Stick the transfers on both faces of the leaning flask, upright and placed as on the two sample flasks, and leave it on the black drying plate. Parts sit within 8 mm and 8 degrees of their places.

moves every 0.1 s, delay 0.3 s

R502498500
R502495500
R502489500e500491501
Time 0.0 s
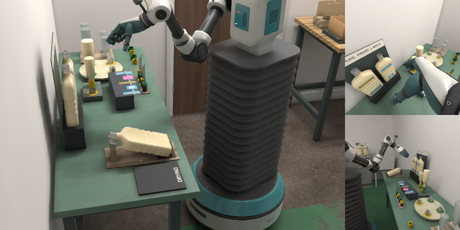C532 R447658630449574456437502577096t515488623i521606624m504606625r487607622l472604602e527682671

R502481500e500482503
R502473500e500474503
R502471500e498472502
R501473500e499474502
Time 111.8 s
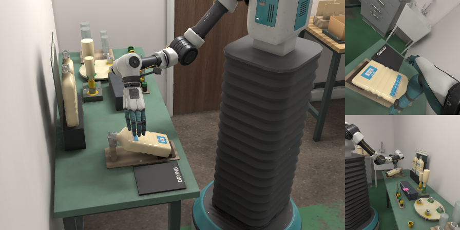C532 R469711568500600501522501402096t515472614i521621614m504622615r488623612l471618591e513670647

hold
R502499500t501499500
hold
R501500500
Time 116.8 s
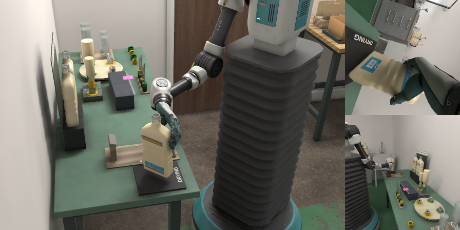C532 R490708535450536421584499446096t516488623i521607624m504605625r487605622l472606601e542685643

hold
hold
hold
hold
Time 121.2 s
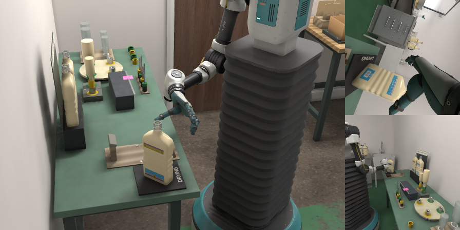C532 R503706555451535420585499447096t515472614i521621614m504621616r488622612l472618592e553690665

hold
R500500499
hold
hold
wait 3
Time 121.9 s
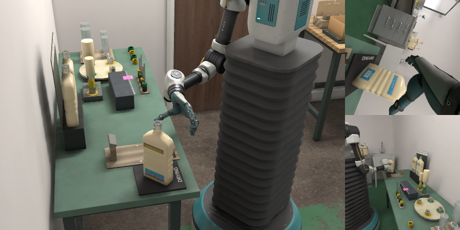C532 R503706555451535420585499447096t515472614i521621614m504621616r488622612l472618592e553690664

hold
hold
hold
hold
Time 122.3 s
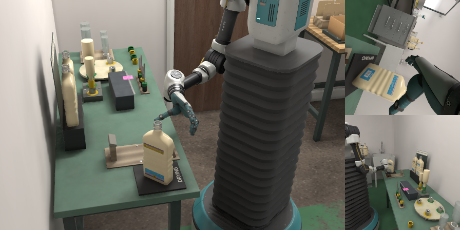C532 R503706555451535420585499447096t515472614i521621614m504621616r488622612l472618592e553690664

hold
hold
hold
hold
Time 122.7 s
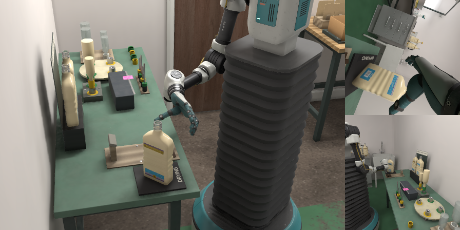C532 R503706555451535420585499447096t515472614i521621614m504621616r488622612l472618592e553690664

done
